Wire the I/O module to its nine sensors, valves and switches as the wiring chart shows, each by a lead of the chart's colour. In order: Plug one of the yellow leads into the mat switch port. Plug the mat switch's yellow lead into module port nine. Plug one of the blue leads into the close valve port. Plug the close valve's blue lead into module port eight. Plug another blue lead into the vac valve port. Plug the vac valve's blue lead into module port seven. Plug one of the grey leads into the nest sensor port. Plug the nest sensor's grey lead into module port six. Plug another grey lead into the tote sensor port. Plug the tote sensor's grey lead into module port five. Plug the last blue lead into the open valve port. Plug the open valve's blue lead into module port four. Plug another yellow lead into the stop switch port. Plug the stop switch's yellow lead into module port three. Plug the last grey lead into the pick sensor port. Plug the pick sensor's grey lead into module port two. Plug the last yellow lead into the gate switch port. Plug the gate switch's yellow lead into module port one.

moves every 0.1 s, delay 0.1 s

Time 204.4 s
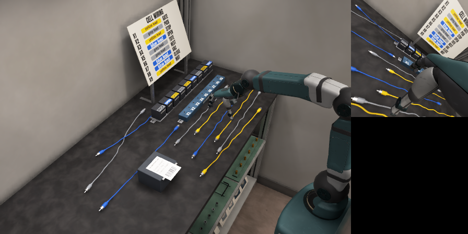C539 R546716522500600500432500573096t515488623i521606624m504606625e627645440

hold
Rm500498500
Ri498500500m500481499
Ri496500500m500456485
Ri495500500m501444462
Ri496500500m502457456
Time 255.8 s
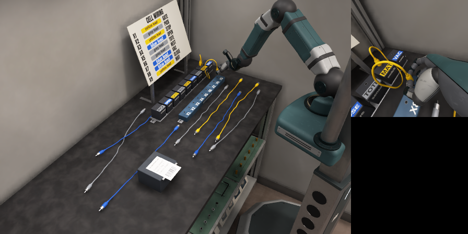C539 R554740640427567512538526589000t516540604i524561608m506545563e606624567

R499510502
R499511501
R500508500
R501504500
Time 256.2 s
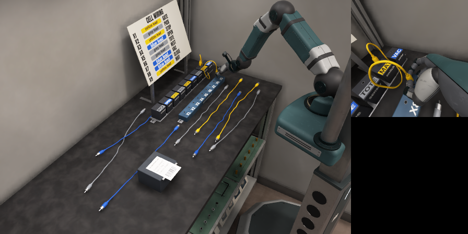C539 R554744640427567512538525589000t516540604i524561608m506545563e605628568

R501502500
R502502500
hold
R503501499
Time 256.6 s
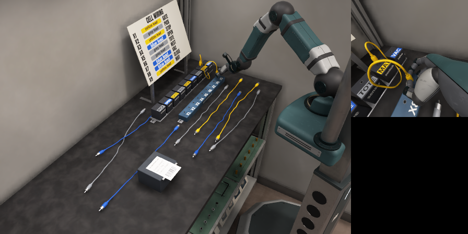C539 R554744640427567512538525589000t517540604i524561608m506545563e605628569

R503502499
hold
Rt505513493i498484490
hold
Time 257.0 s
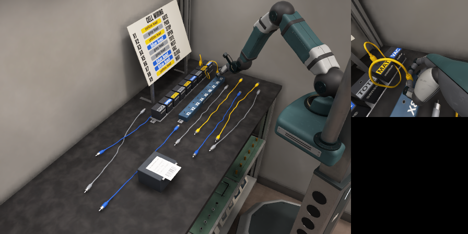C539 R555744640427567512538525589000t516540604i522562608m506545563e605628569

hold
R502503496
hold
R501502496
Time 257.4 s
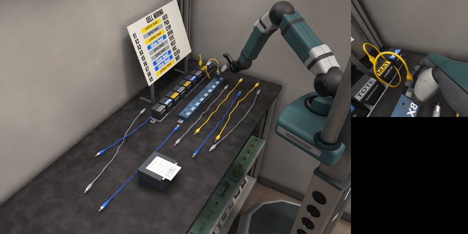C539 R555744641427567513538524589000t518539605i517563609m506545563e605628569

hold
Rt502514492
hold
R500502495
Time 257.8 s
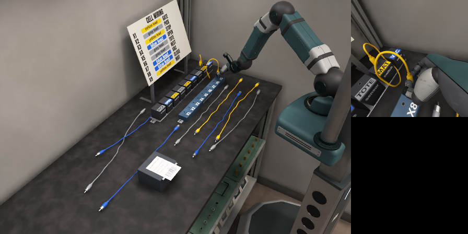C539 R555744641427567513538524589000t517539605i517563609m506545563e605628569

R500502493
R500504492
R501508493
R501512493
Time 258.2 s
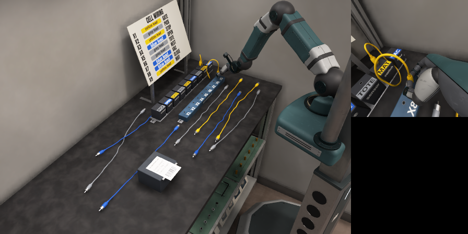C539 R555744641427567513538524589000t516539605i518564609m506545563e605628569

R500516493
R500516493
R500512494
R501508494
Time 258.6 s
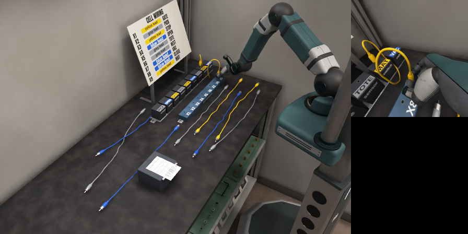C539 R555747641427567513538524590000t518540603i518564608m506545563e605630570

R501502494
R501499494
R501499494
hold
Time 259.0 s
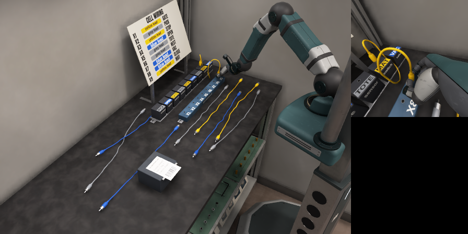C539 R555746640427567512538525589000t517541604i518564609m506545563e605629569

hold
R501495497
R501489498
R501484499
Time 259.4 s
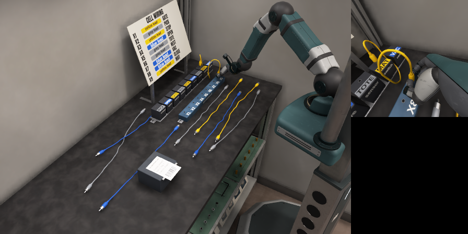C539 R555744640427567512538525589000t517541604i518563609m506545563e605627568

R501482501t503510494i503485490
R500477503t502507497i502489494m500500499
R498473499t501503499i501493496
R493479489500498500500
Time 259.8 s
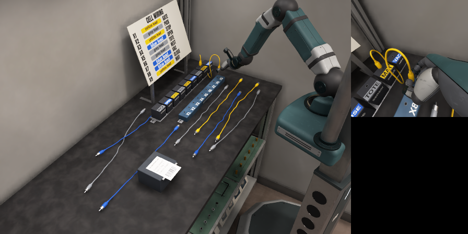C539 R555736640427567512538525589000t519540604i518562608m506545562e607623566

R487492481500496500500
R489508485m500500501
R494519492
R498525497
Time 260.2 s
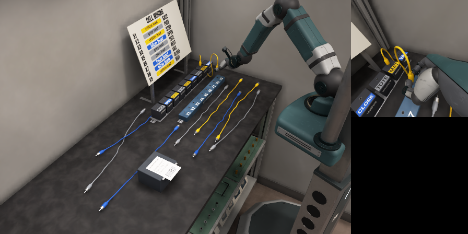C539 R551736634427567509535525590000t519539604i518563608m506545562e605620563

R499525500
R502517504
R506508508500501500500
R508502511500502500500
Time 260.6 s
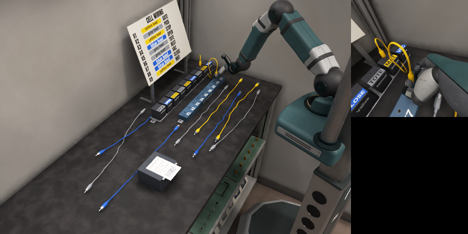C539 R552744635427567510535525590000t519539604i518563608m506545563e604625566

R508500512500502500500
R507500511500502500500
R508500511500502500500
R508500511500502500500
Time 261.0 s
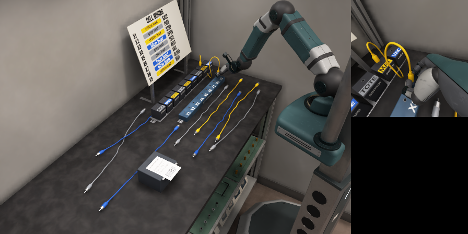C539 R555744640427567512538525589000t519539604i518563608m506545563e606627568

R507500510500502500500
hold
R500499499
R497497494500499500500
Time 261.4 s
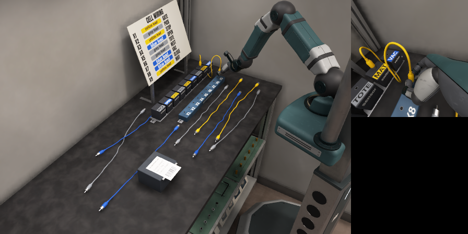C539 R556744643427567513540525588000t519539604i518563608m506545563e606628569

R495496491
R496497493500499500500t500505497
hold
hold
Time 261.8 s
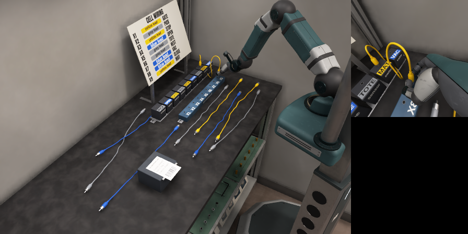C539 R555743640427567512538525589000t518540604i518562608m506545563e606626568

hold
R499499500504497498500
R499498501507494496500
R499498501508493496500
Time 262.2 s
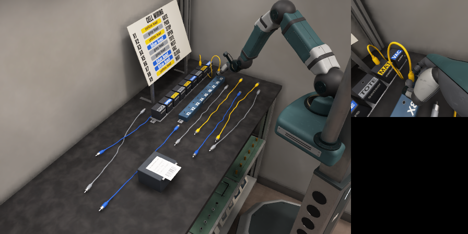C539 R555742640428568512536521591000t518539603i518562608m506545563e606626568

R499499500509493496500
R499499499509493496500
R499499500508494496500
R499499500505496497500
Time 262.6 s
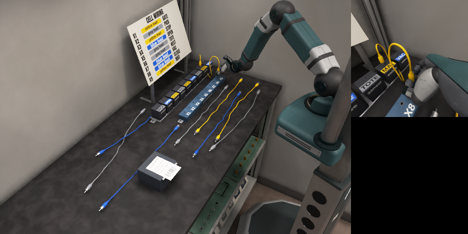C539 R555742640431571514527507596000t518539603i518562608m506545563e606627568

hold
hold
hold
R500506500
R500511500
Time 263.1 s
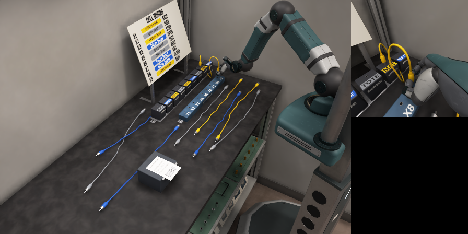C539 R554742640432572515525504597000t518539603i518562608m506545563e605628569

R500511500
R500508500
R501505500
R501503500
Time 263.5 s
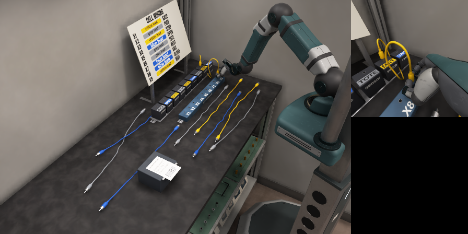C539 R554746640432572515525504597000t518540603i518562608m506545563e604630570

R500502500t500507497i501492496
Rt500509496i502490495
Rt500510495i502489494
Rt501512494i503487493
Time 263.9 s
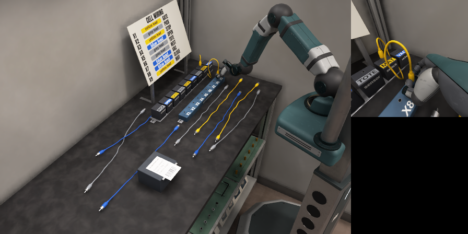C539 R555746640432572515525504597000t519540603i518562608m506545563e604631570

R500502500t501514493i503485492
R500505499
R500509499
R500513499
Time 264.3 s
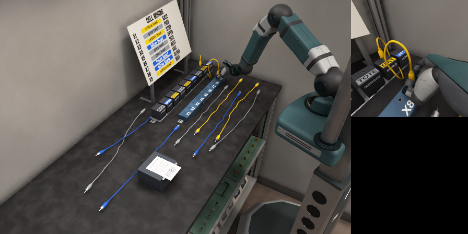C539 R554747640432572515525504597000t519540603i518562608m506545563e604632570

R500514499
R501512498
R501509498t500510496i502486493
R503502497
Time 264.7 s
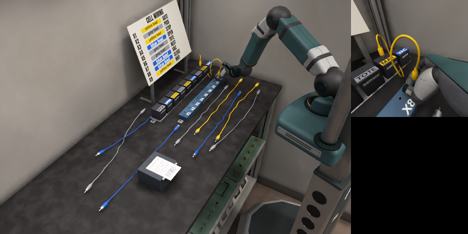C539 R554749641432572515525503597000t520544602i519558606m506545562e604634571

R503497497t500510495
R502497497
R503498498
R502499498t501513492i503486492
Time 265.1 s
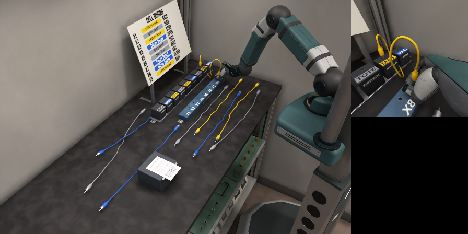C539 R554748641432572515525504597000t520544603i519558606m506545563e604633571

hold
hold
R502499498
R501500497500500500500t500513492i503486492
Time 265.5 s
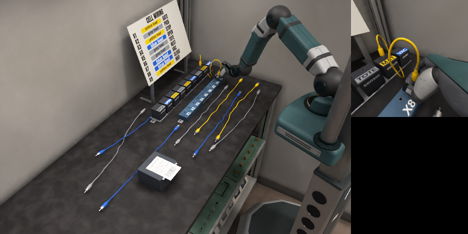C539 R554748641432572515525504597000t521545604i519556606m506546562e604633571

R501504498
R502508498
R502512498t500514491i503486491
R502515498
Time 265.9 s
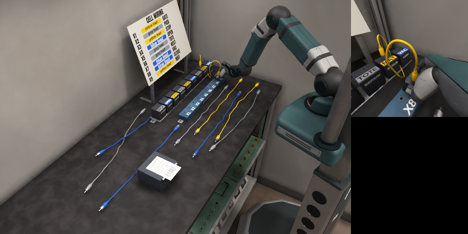C539 R553749640432571515524503597000t521545604i519555607m506546562e603634571

R502512499
hold
R501511498
R501511497
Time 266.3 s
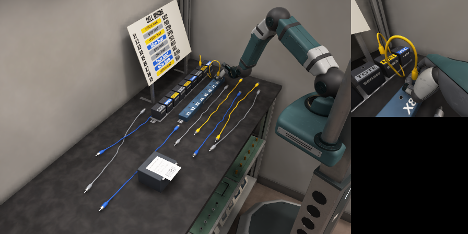C539 R553750641432571515524502597000t521545604i519554606m506545562e603635571

R502511496
R503511497
R503511498
hold
hold
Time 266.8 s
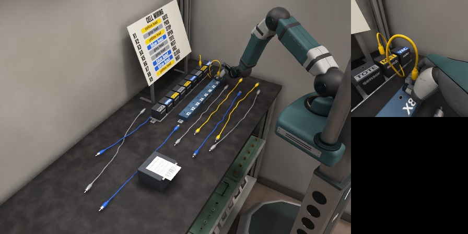C539 R553750641432572516524502597000t521545604i519554606m506545562e603635571

R502510497
R502506497
R502501497
R501500497
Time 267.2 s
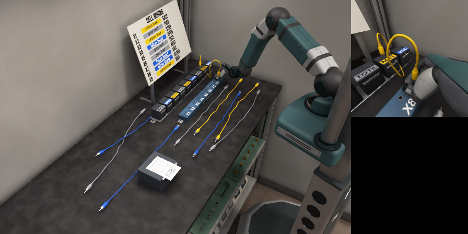C539 R553750641432572515524503597000t521545605i519554607m506545562e604634571

Rt500515490i503486491
hold
R502501497i503485490
Rt500515489
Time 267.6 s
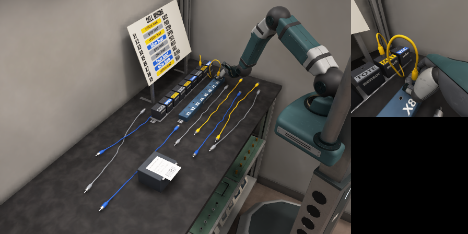C539 R553749641432572515525504597000t520545605i519555607m506545563e603634571

hold
hold
R502501500t499509493i502490493m500500502
R501501501t498496499i500502498m500499504
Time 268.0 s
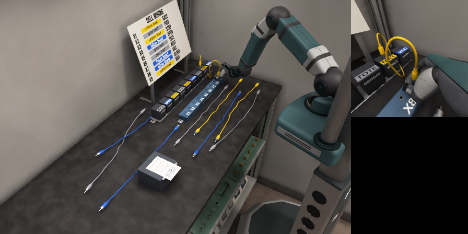C539 R553749640432572515524504597000t521545605i519555607m506545563e603634571

Rt497485501i498511500m500497508
Rt497485500i498512500m500499507
R501500500t497483502i498511501m500499507
Rt499491501i499508501m500500505
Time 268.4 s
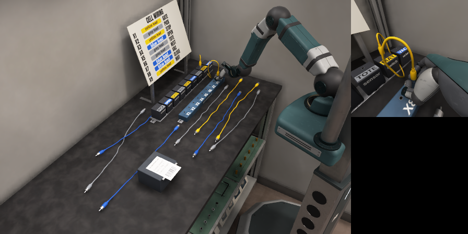C539 R553749641432572515525504597006t518532605i518564607m506543569e603634571

R501497501501501502500t500496501i499506501m500500505
R502494501503503505500m500501505
R503491501504503507500t500501500i500500501m500501503
R504490501504503507500i500497500m500501500
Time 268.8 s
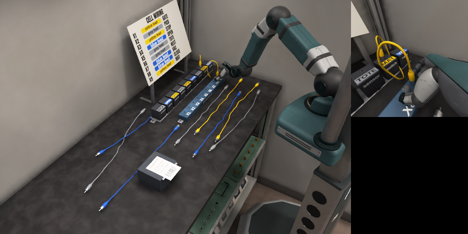C539 R554748641430569517526503596015t517526607i517570608m506543575e604633571

R503490501504503507500m500500499
R503492501504503507500
R502495500502502505500
hold
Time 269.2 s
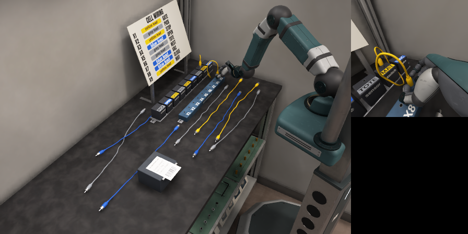C539 R555743642424559525531500595014t517527607i517568608m506544575e604633571

hold
hold
Rt501503500i501495500
hold
Ri501495500
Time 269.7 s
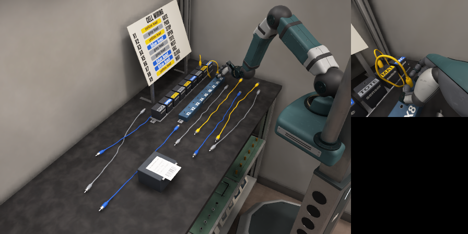C539 R555743642423559525531500595012t517528607i518565608m506544575e604633571

Rt500503500i500495500
Ri500495500
Rt499500500i500495500
Rt500497500i501495500
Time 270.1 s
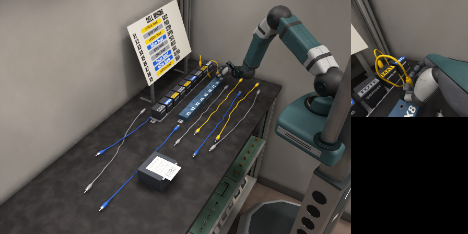C539 R555743642423559525531500595005t518531607i518559608m506544575e604633571

hold
Rt501506497i501495497m500500499
Rt501514494i502490493m500500497
Rt502519491i503486490
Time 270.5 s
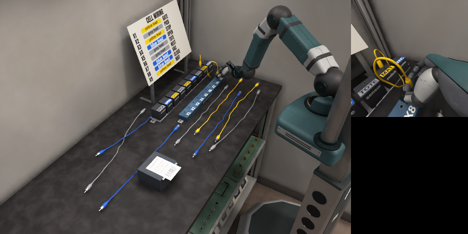C539 R555743642423559525531500595004t518531606i519556608m506544574e604633571

Ri503485490m500500497
Rt502517492i504483489m500500497
R500500500m500500497
Ri504482487m500500497
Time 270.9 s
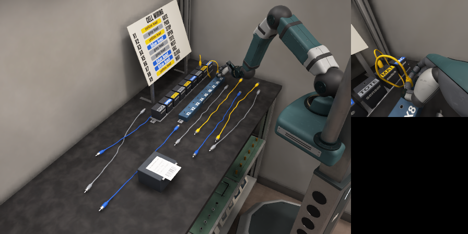C539 R555743642423559525531500595002t518533606i518557609m506544570e604633571

Ri504482487m500500497
hold
Rm500500497
R501500500
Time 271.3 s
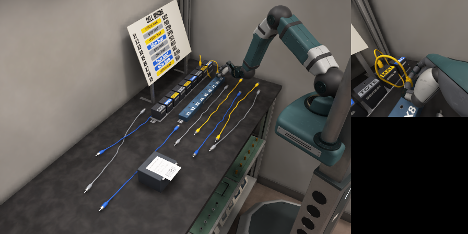C539 R555743642423559525531500595002t518534606i519557609m507544567e604633571

R502502500m500500497
R502506500
R501510500500500500500
R500513500m500501499
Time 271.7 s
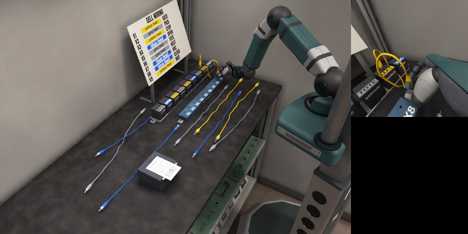C539 R556744642423559526532499595002t519534606i519557608m507544564e604634572

R500513499
hold
R500505498
R500501499
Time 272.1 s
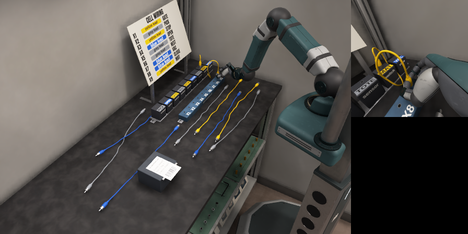C539 R556745642423559526531499595002t520534606i519557608m507545563e604635572

R500498499
hold
hold
Rt499512494i503485490
Rt500505498i501494497
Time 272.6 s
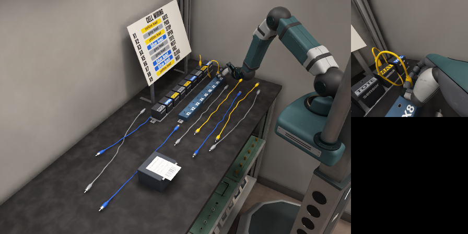C539 R556745642423559525531500595002t520534606i519557608m507545563e604635572

Rt500499500i500501500
Rt500496501i500503500
Rt501494501i500505499
Rt499490500i499512499m500499504
